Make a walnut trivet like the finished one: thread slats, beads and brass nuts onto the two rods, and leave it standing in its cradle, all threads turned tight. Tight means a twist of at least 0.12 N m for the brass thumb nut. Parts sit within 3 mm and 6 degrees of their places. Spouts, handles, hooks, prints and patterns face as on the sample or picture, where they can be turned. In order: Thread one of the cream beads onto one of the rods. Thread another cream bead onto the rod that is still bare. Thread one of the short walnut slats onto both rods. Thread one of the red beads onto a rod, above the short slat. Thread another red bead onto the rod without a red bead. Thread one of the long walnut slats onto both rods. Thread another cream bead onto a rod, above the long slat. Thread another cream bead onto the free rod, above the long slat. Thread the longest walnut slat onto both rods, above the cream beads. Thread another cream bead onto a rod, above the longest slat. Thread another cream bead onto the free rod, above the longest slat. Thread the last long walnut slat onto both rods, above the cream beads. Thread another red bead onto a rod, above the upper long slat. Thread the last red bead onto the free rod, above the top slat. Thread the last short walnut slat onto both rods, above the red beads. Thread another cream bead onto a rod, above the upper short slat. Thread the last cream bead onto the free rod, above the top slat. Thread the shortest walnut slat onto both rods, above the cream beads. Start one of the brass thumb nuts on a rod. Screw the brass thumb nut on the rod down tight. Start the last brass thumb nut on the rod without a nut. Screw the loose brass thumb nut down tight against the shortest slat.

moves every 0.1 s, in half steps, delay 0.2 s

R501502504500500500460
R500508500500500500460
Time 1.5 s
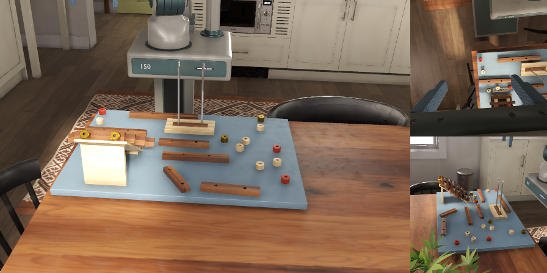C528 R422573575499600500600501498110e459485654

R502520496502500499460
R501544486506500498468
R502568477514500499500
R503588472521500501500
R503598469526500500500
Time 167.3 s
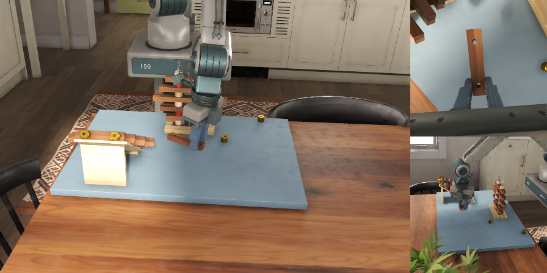C528 R500640496488599507550500587021e504526565

R506420580503472500500
R506420580502472499500
R507422582500472500500
R507424582501474502500
R508430579501476502500
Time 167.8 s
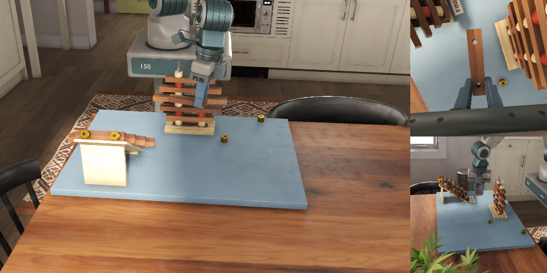C528 R501619516487599504527500596021e499504585

R506442567501480502500
R504454556500484500500
R503470539500488500500
R502482524500492500500
R503492513
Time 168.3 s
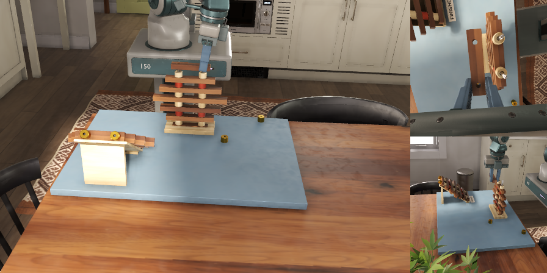C528 R502603534486599501507500600021e491491605

R502498506
hold
hold
hold
R499500514
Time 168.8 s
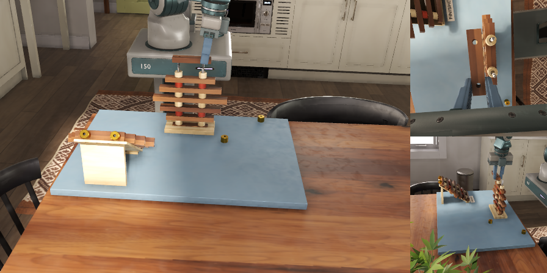C528 R503600536486599500504500600021e489489608

R497502528
R496502539
R497502541
R498504530
R498508517501500502500
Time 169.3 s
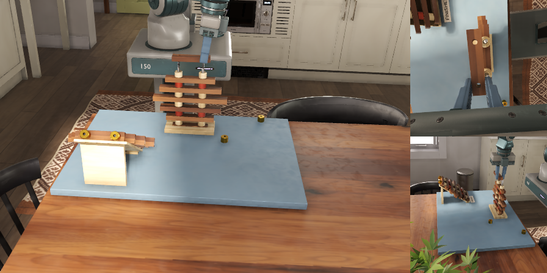C528 R502600541486599500504500600021e488488611

R498514507
R500516503
R500512503e521512478
R500510503
hold
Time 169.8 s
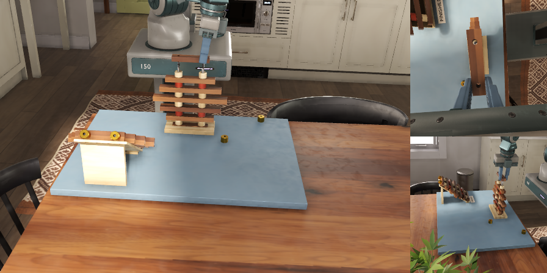C528 R502603544485599501504499600021e487488612

hold
hold
hold
R501508504
R500516503
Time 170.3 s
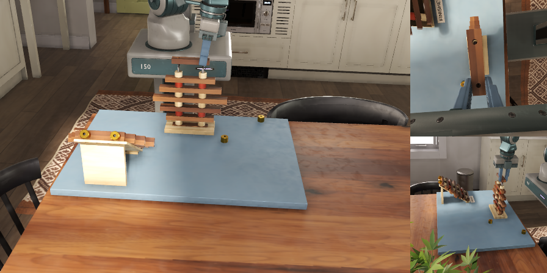C528 R502604544485599501504500600021e489488612

R500524503
R500526503
R500522503
R500516503
R501508502499500498500
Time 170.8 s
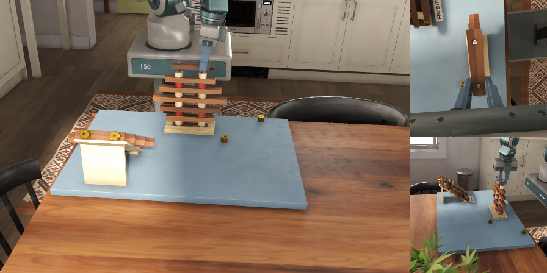C528 R502608544485599501504500600021e490489610

hold
hold
R500502503500500500517
R500502503
hold
